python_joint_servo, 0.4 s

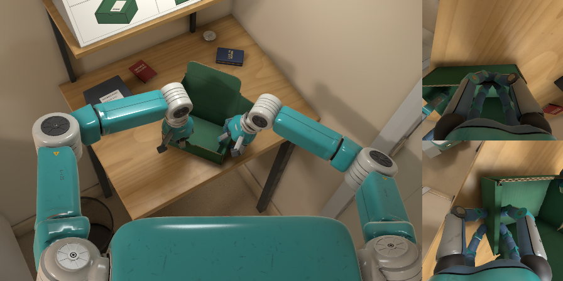R joints 55 26 -56 84 62 -73 38, 501 -49 902, 15 33 -93, 91 31 26, 29, tips 0 -21 119, 22 0 123, 0 22 123, -23 0 120. L joints 72 31 -76 83 76 -77 -6, 493 96 917, 7 -4 -100, -31 95 -6, 1, tips 0 6 122, 7 0 122, 0 -8 122, -7 0 122. Torso joints 524. Base. Camera -149 93 2031, 50 -7 -87, -3 -100 6
right.servo_j([0.954, 0.462, -0.978, 1.473, 1.074, -1.267, 0.667])
right.gripper.move(0.029)
right.move_thumb(0.000, -0.021, 0.119)
right.move_index(0.022, 0.000, 0.123)
right.move_middle(0.000, 0.022, 0.123)
right.move_ring(-0.023, 0.000, 0.120)
left.servo_j([1.258, 0.548, -1.335, 1.452, 1.320, -1.340, -0.100])
left.gripper.move(0.001)
left.move_thumb(0.000, 0.006, 0.122)
left.move_index(0.007, 0.000, 0.122)
left.move_middle(0.000, -0.008, 0.122)
left.move_ring(-0.007, 0.000, 0.122)
torso.move(0.524)
base.move(0.000, 0.000, 0.000)

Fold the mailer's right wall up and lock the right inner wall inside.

right.servo_j([1.075, 0.335, -1.049, 1.262, 1.096, -1.424, 0.662])
right.gripper.move(0.033)
right.move_index(0.025, 0.000, 0.123)
right.move_middle(0.000, 0.025, 0.123)
right.move_ring(-0.024, 0.000, 0.120)
left.servo_j([1.244, 0.538, -1.347, 1.433, 1.317, -1.334, -0.113])
left.gripper.move(0.000)
left.move_thumb(0.000, -0.018, 0.104)
left.move_index(-0.025, 0.000, 0.094)
left.move_middle(0.000, 0.025, 0.093)
left.move_ring(0.026, 0.000, 0.093)
